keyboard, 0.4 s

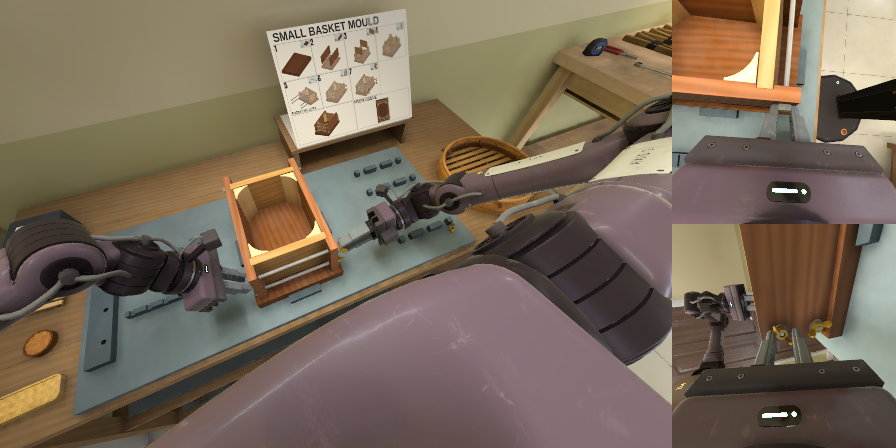R 23 510 287, -88 26 -40, 23 97 12, 23. L -194 510 193, 46 86 21, 41 0 -91, 16. Base. Head -35 56. Camera 638, 0 83 56, 100 0 0

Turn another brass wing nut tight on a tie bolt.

R> s1 k42 e12 l19 x1 L> x16
